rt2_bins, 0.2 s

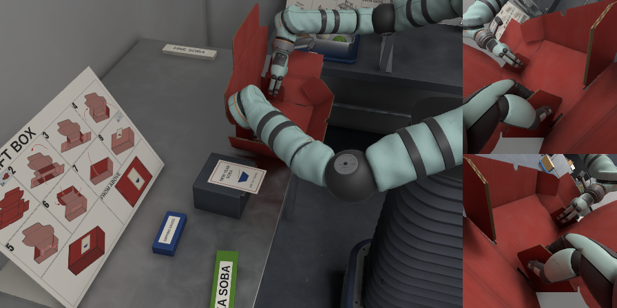R 554 -160 839, 15 0 -99, 1 100 0, 0, tips 22 41 101, 17 48 106, 4 46 105. L 558 73 839, 15 0 -99, 2 100 0, 0, tips 22 -41 101, 17 -49 106, 3 -47 104. Base. Camera 356 907 1556, 22 -71 -67, -96 -29 -1

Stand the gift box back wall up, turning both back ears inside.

0 126 129 123 129 126 128 255 128 128 128 128 128 128 128 128 128 125 128 124 127 123 127 255 128 128 128 128 128 128 128 128 128 128 128 128
